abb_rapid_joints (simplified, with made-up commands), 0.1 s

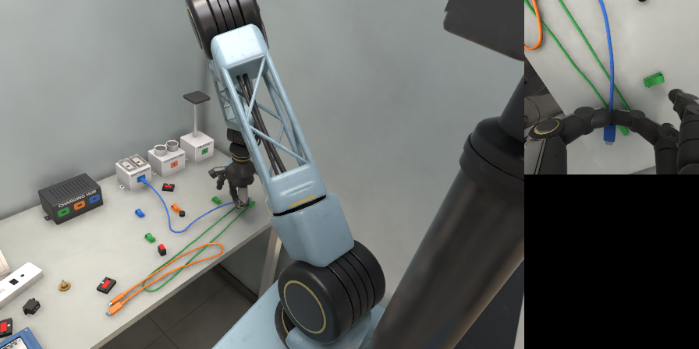R joints 12 44 -30 115 42 31 -42, 541 -357 62, 2 -2 -100, 86 -51 3, 0, tips 0 -12 158, 30 94 176, 0 8 161, -30 94 176. Torso joints 536. Base. Camera -37 425 879, 43 -69 -58, -79 -60 12
MoveAbsJ [12.3,43.9,-30.3,114.6,42.3,31.0,-41.7], v10, fine, tool0;
g_MoveTo 0.0;
Set_thumb [0.0,-12.3,158.2];
Set_index [30.3,94.4,176.2];
Set_middle [0.0,7.9,160.7];
Set_ring [-30.3,94.4,176.2];
Set_torso [536.2];
Set_base [0.0,0.0,0.0];

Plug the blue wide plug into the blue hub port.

MoveAbsJ [12.0,39.7,-27.8,117.3,43.5,25.8,-48.2], v200, fine, tool0;
Set_thumb [0.0,1.9,149.0];
Set_middle [0.0,-16.0,143.6];
Set_ring [-30.3,94.3,176.2];
